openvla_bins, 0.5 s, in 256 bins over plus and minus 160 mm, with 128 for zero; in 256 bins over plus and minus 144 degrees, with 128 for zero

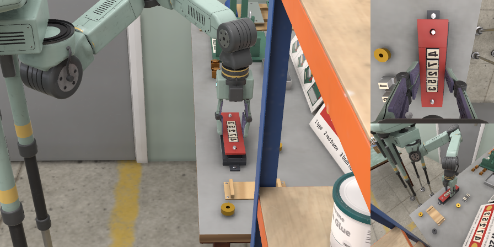R 117 9 1403, 1 84 54, -100 1 -1, 47. Camera 1601, -1 -84 -54

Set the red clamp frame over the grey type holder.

128 135 133 128 128 128 80
